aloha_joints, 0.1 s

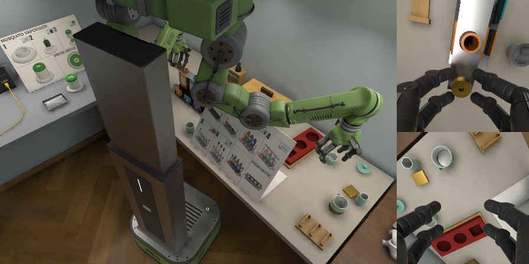R joints 69 -13 66 63 113 156 -86, 228 -579 236, 0 0 -100, -65 76 0, 56, tips 18 -36 146, 18 36 147, -18 36 147, -18 -36 146. L joints 11 -3 23 94 116 152 100, 449 268 153, -1 0 -100, -100 10 1, 23, tips 18 19 146, 18 -20 147, -18 -19 147, -18 19 147. Torso joints 839. Base. Camera -528 -538 1039, 54 38 -75, 57 -82 -1
[0.189, -0.050, 0.401, 1.644, 2.023, 2.661, 1.739, 0.18, 0.018, 0.019, 0.146, 0.018, -0.020, 0.147, -0.018, -0.019, 0.147, -0.018, 0.019, 0.147, 1.206, -0.231, 1.154, 1.096, 1.980, 2.719, -1.507, 0.44, 0.018, -0.036, 0.146, 0.018, 0.036, 0.147, -0.018, 0.036, 0.147, -0.018, -0.036, 0.146, 0.839, 0.000, 0.000, 0.000]

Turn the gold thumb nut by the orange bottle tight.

[0.193, -0.005, 0.307, 1.709, 2.002, 2.694, 2.198, 0.18, 0.018, 0.020, 0.147, 0.018, -0.020, 0.147, -0.018, -0.020, 0.147, -0.018, 0.019, 0.147, 1.206, -0.231, 1.154, 1.096, 1.980, 2.719, -1.507, 0.45, 0.018, -0.036, 0.146, 0.018, 0.036, 0.147, -0.018, 0.036, 0.147, -0.018, -0.037, 0.146, 0.839, 0.000, 0.000, 0.000]
